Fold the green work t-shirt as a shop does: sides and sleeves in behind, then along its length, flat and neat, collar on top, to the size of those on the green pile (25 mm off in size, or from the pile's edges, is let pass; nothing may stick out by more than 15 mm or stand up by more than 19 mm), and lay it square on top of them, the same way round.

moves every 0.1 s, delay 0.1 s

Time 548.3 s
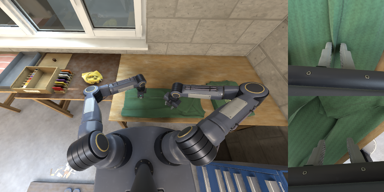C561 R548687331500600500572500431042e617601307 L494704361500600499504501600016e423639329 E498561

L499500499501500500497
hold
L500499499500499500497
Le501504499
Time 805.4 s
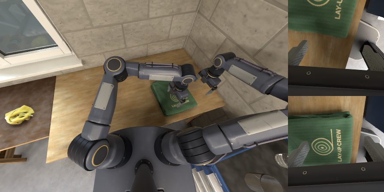C561 R596649348500600500537500407110e618567277 L547649328499600500537501407110e469589333 E498561

R485512501500500502460 L497514498
R485513500500500502460 L498515497501500499460e499510503
R485514500499500502460 L497516496501500499460e498511503
R484514501499500502468 L497516497500500499460e497511503
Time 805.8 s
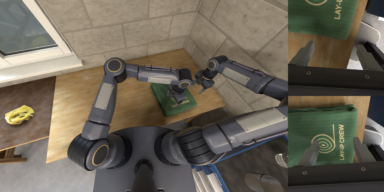C561 R590654349497600499537500407066e619571281 L546655328500600501537500407085e468592334 E498561

R484515501499500502500 L497516497500500499460
R485515501500500502500 L497516497501500499460
R485516500500500502500 L497517497
R486516500499500502500 L498516497
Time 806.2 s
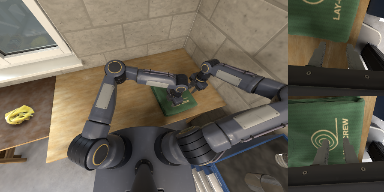C561 R583662350494600497537500407027e619575286 L545664326502600501537501407033e467596335 E498561

R487516501499500502500 L498516498
R489516501 L498517498500500499500
R489516500500500502500e502515509 L498516498e499512502
R490517500e503517509 L498515497501500499500e499512501
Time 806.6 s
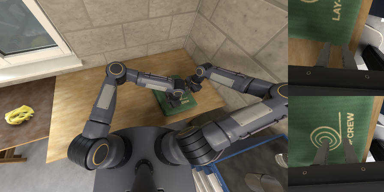C561 R578670350491600496537500407027e620580291 L545671326502600501537500407022e467599335 E498561

R490517500499500502500 L499516497
R491516500 L499515499500500499500
R492516500500500501500 L498515499500500499500
R493515500500500501500 L499513498
